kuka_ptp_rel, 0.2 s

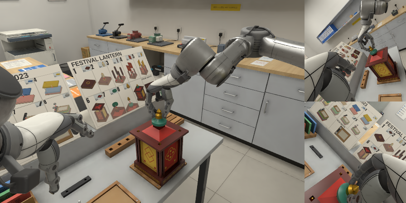R joints 87 42 -77 124 55 -82 89, 585 23 243, -1 1 -100, 97 26 -1, 17, tips 16 33 134, 26 66 135, 7 66 135, -11 46 60. L joints 44 106 -38 119 146 -41 -48, 522 352 304, 17 -29 -94, -48 81 -34, 104, tips 9 10 133, 25 -112 135, 6 -113 135, -11 -113 131. Torso joints 702. Base. Camera 187 463 584, 63 -64 -45, -72 -69 -2

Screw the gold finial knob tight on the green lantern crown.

R: PTP_REL {A1 4.06, A2 -5.25, A3 -2.36, A4 -2.72, A5 4.73, A6 -12.88, A7 22.12}
R: GRIP(2.0)
L: PTP_REL {A1 0.08, A2 0.02, A3 0.04, A4 0.04, A5 -0.06, A6 -0.03, A7 0.15}
